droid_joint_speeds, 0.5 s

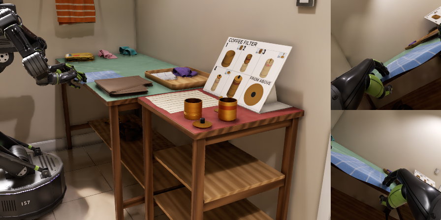R joints 24 56 -90 122 -63 -72 117, 382 -169 775, 70 15 -70, 71 -1 71, 32, tips 15 25 124, 24 70 125, 7 73 125, -10 40 65, -21 39 59. L joints 48 30 -118 118 -49 -99 115, 380 60 774, 71 -13 -69, -70 0 -71, 32, tips 15 -25 124, 24 -71 125, 7 -73 125, -10 -40 65, -21 -39 59. Torso joints 379. Base. Camera -53 -2078 1243, 43 85 -31, 89 -46 -1

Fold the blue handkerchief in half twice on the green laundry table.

[0.02, 0.01, 0.02, 0.02, 0.04, 0.02, -0.02, 0.76, 0.001, 0.010, 0.001, 0.000, -0.011, 0.000, -0.001, -0.015, 0.000, 0.000, 0.000, 0.000, 0.000, 0.000, 0.000, 0.00, 0.02, 0.04, 0.02, 0.01, 0.03, -0.03, 0.76, 0.000, -0.007, 0.002, 0.000, 0.014, 0.000, 0.000, -0.008, 0.001, 0.000, 0.000, 0.000, 0.000, 0.000, 0.000, 0.000, 0.000, 0.000, 0.000]
